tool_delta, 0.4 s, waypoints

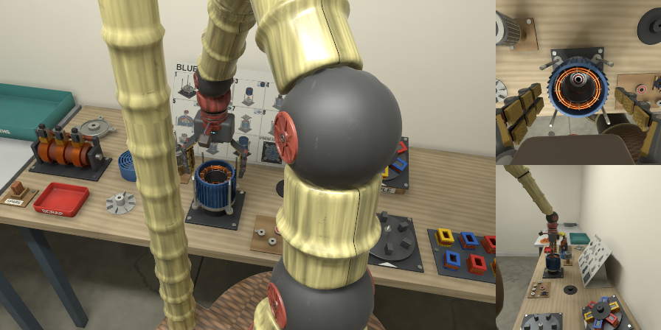R -60 668 726, 0 100 1, 99 0 -17, 124. Base. Camera 1614, 3 66 75, 100 -4 0

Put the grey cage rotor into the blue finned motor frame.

R509488410500500499460 B500500500
